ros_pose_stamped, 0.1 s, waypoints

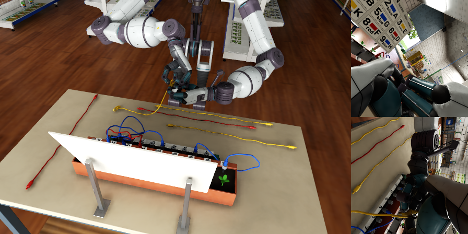R 709 -2 242, 74 -35 -57, 26 94 -24, 7, tips 24 38 133, 26 77 135, 9 54 91. L 697 -10 226, -26 -97 1, -97 26 0, 0, tips 21 -45 132, 27 -71 136, 9 -56 78. Base. Camera 1590 176 861, -74 -13 -66, -20 98 4
right_pose: {position: {x: 0.7095, y: -0.0024, z: 0.2423}, orientation: {x: 0.063, y: 0.885, z: -0.167, w: 0.430}}
right_gripper: {position: 0.0072}
right_thumb: {thumb_x: 0.0240, thumb_y: 0.0378, thumb_z: 0.1333}
right_index: {index_x: 0.0264, index_y: 0.0770, index_z: 0.1352}
right_middle: {middle_x: 0.0087, middle_y: 0.0538, middle_z: 0.0907}
left_pose: {position: {x: 0.6975, y: -0.0100, z: 0.2265}, orientation: {x: 0.429, y: -0.556, z: 0.433, w: 0.565}}
left_gripper: {position: 0.0000}
left_thumb: {thumb_x: 0.0211, thumb_y: -0.0455, thumb_z: 0.1320}
left_index: {index_x: 0.0271, index_y: -0.0706, index_z: 0.1358}
left_middle: {middle_x: 0.0087, middle_y: -0.0560, middle_z: 0.0781}
base: {forward: 0.0000, left: 0.0000, turn_left: 0.000}

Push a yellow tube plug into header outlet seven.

right_pose: {position: {x: 0.7100, y: -0.0031, z: 0.2383}, orientation: {x: 0.061, y: 0.886, z: -0.171, w: 0.426}}
right_gripper: {position: 0.0036}
right_thumb: {thumb_x: 0.0241, thumb_y: 0.0395, thumb_z: 0.1331}
right_index: {index_x: 0.0264, index_y: 0.0720, index_z: 0.1352}
right_middle: {middle_x: 0.0088, middle_y: 0.0545, middle_z: 0.0936}
left_pose: {position: {x: 0.6973, y: -0.0099, z: 0.2275}, orientation: {x: 0.436, y: -0.561, z: 0.426, w: 0.560}}
left_thumb: {thumb_x: 0.0258, thumb_y: -0.0579, thumb_z: 0.1262}
left_index: {index_x: 0.0298, index_y: -0.0573, index_z: 0.1282}
left_middle: {middle_x: 0.0087, middle_y: -0.0551, middle_z: 0.0789}
base: {forward: -0.0001, left: 0.0006, turn_left: 0.001}
